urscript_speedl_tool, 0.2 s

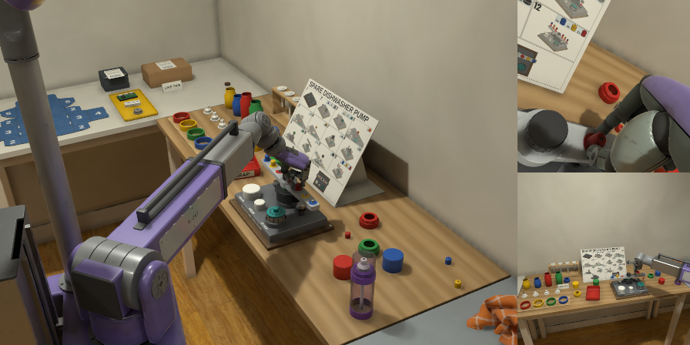R 71 879 1449, 0 100 0, 100 0 4, 0, tips 15 36 122, 15 64 123, 7 33 70, -7 29 64, -17 31 56. Base. Camera 1856, -2 50 87, 100 5 0

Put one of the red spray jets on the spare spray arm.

speedl(in_tool([0.000, 0.000, 0.000, 0.00, 0.00, 0.00]), a=5)
rq_move(255)
set_thumb([-0.001, -0.005, 0.001])
set_index([0.000, 0.000, 0.000])
set_middle([0.000, 0.000, 0.000])
set_ring([0.000, 0.000, 0.000])
set_little([0.000, 0.000, 0.000])
set_base([0.000, 0.000, 0.00])
